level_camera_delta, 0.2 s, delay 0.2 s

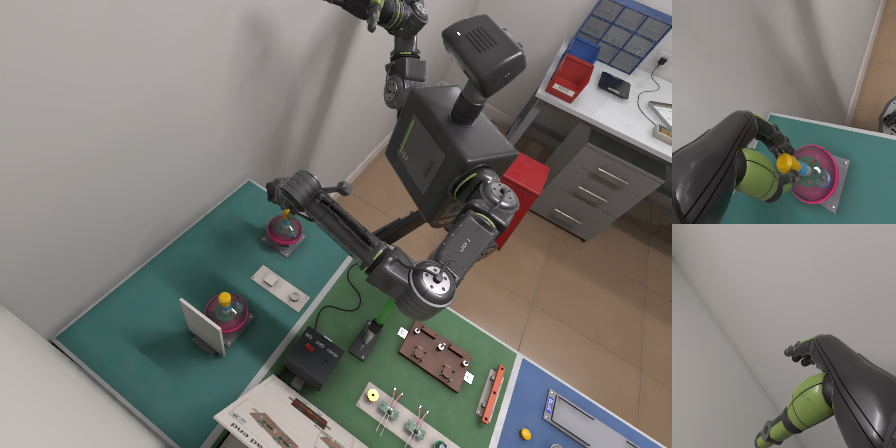R 79 288 729, -40 -5 -91, -82 -43 38, 96, tips 15 -12 123, 21 106 124, 4 106 125, -13 107 122, -28 104 102. L 17 730 579, -1 100 -1, 28 -1 -96, 17, tips 16 -30 124, 23 -62 125, 6 -63 125, -10 -43 56, -22 -42 51. Base. Camera 856, 15 79 60, 98 -19 0

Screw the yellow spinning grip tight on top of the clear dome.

R499501501500500500500t500500500 L499501500500576499486t500498500i500502499m500501499r500500500l500500500 B500500500
